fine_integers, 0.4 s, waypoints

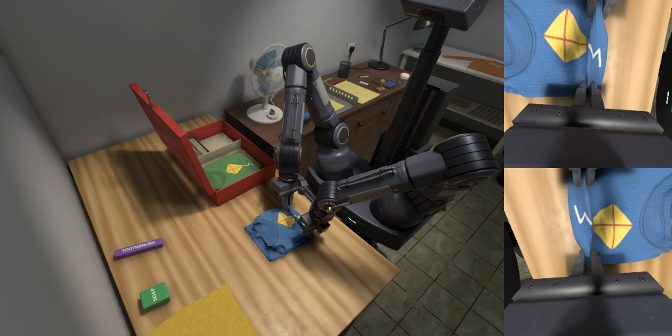R 363 -110 22, 10 20 -97, 99 -11 8, 9. L 380 14 22, -2 -20 -98, -99 11 0, 8. Base. Camera 887 339 802, -46 -59 -66, -80 60 2
36254,-11042,2179,-22524,-20408,-3203,945,38025,1374,2218,19922,-22161,2023,774,0,0,0

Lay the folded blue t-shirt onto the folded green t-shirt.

36667,-11096,2020,-22394,-20298,-2822,370,38025,1441,1877,19955,-22090,2063,357,-36,-17,-2
